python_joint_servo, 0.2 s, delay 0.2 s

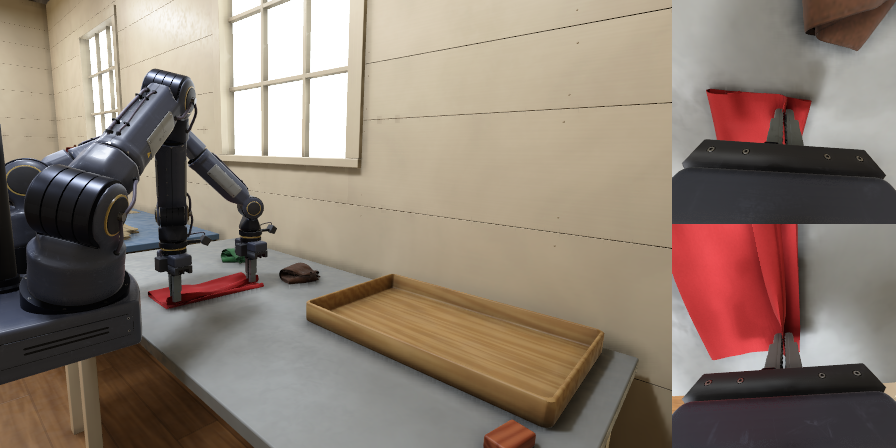R joints -45 65 -3 104 -26 27 68, 331 84 827, 0 -1 -100, 0 -100 1, 4. L joints -16 68 -13 71 -10 46 18, 575 93 827, 0 0 -100, 0 -100 0, 3. Torso joints 570. Base. Camera -101 -921 1208, 71 68 -17, 70 -72 3
right.servo_j([-0.784, 1.136, -0.054, 1.819, -0.458, 0.479, 1.189])
right.gripper.move(0.004)
left.servo_j([-0.284, 1.188, -0.235, 1.242, -0.177, 0.795, 0.319])
left.gripper.move(0.003)
torso.move(0.570)
base.move(0.000, 0.000, 0.000)

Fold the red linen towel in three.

right.servo_j([-0.877, 1.090, 0.031, 1.620, -0.370, 0.745, 1.202])
right.gripper.move(0.000)
left.servo_j([-0.206, 0.988, -0.240, 1.313, -0.194, 0.887, 0.197])
left.gripper.move(0.006)
